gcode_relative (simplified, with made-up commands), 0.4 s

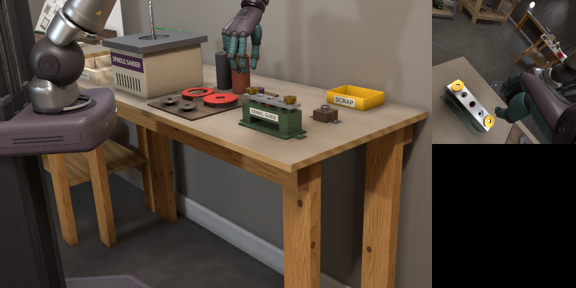R 484 81 158, -1 0 -100, -59 -81 1, 36, tips 15 21 124, 24 72 125, 6 72 125, -10 40 66, -21 39 60. Base. Camera 411 -1158 421, -1 94 -34, 100 -1 -6

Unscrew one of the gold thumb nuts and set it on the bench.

G91 G1 X9.5 Y20.9 Z-20.3 A0.0 B0.2 C-9.5 S36.0
